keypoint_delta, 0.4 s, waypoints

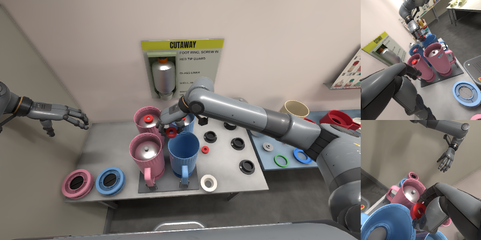R -36 517 340, 0 100 0, -100 0 -6, 38, tips 16 19 123, 26 74 125, 6 73 125, -13 42 57. L -429 490 333, 0 100 1, -93 0 -37, 96, tips 17 13 122, 29 -106 123, 6 -107 125, -18 -107 121. Base. Camera 868, 0 79 61, 100 0 0

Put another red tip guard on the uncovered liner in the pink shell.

R413503473484499507515499493t501516497i499492499m500492498r500499500 L498500500502502500503499500t500500500i500500500m500500500r500500500 B500500500
